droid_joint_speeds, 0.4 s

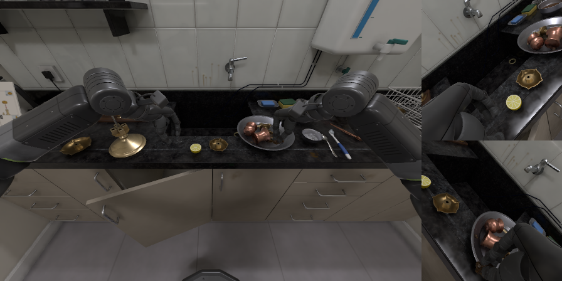R joints 79 52 -45 109 68 -89 27, 533 -232 131, -1 0 -100, 94 33 -1, 0, tips 15 37 125, 23 48 125, 7 48 126, -10 43 56, -22 41 51. L joints 95 47 -66 110 74 -79 48, 525 131 141, -5 -15 -99, -96 29 0, 27, tips 15 -25 124, 24 -68 125, 6 -68 125, -10 -40 65, -22 -39 59. Torso joints 183. Base. Head 0 33. Camera 165 0 450, 74 0 -67, 0 -100 0

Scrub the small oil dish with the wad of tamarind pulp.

[0.00, 0.00, 0.00, 0.00, 0.00, 0.00, 0.00, 1.00, 0.000, 0.000, 0.000, 0.000, 0.000, 0.000, 0.000, 0.000, 0.000, 0.000, 0.000, 0.000, 0.000, 0.000, 0.000, -0.14, -0.53, -0.15, -0.53, -0.11, 0.33, -0.23, 0.70, 0.000, 0.000, 0.000, 0.000, 0.000, 0.000, 0.000, -0.002, -0.001, 0.000, 0.000, 0.000, 0.002, 0.000, 0.003, 0.001, 0.000, 0.000, 0.000, 0.00, 0.00]
